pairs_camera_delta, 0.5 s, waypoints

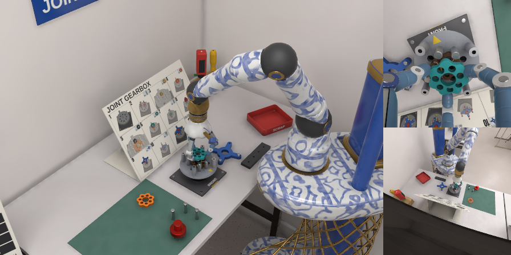R 22 85 1559, 1 78 62, -100 1 0, 51, tips 0 -35 146, 29 18 146, -26 16 146. Base. Camera 1148, 0 -78 -62

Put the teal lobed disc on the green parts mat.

position x=-74 y=+56 z=-70 rotation rx=-0.3 ry=+0.1 rz=-0.1 grip=-15 thumb thumb_x=+0 thumb_y=+16 thumb_z=-5 index index_x=-15 index_y=-15 index_z=-7 middle middle_x=+14 middle_y=-11 middle_z=-6 | base forward=+0 left=+0 turn_left=+0.0
